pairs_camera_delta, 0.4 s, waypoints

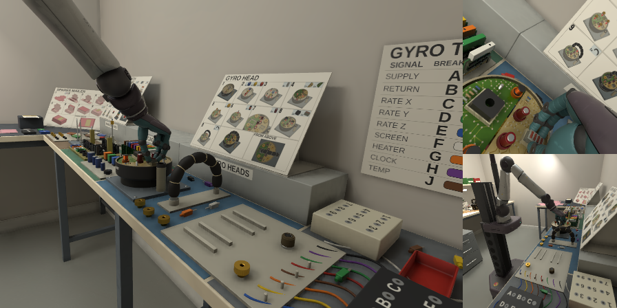R -229 10 754, -7 98 21, 68 -11 72, 10, tips 15 33 124, 24 58 125, 6 58 125, -10 43 56, -22 42 51. Base. Camera 1081, 7 -97 -21

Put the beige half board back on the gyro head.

position x=+0 y=+1 z=+0 rotation rx=+0.1 ry=+0.1 rz=+0.0 grip=+5 thumb thumb_x=+0 thumb_y=-4 thumb_z=+0 index index_x=+0 index_y=+3 index_z=+0 middle middle_x=+0 middle_y=+3 middle_z=+0 ring ring_x=+0 ring_y=+0 ring_z=+0 little little_x=+0 little_y=+0 little_z=+0 | base forward=+0 left=+0 turn_left=+0.0
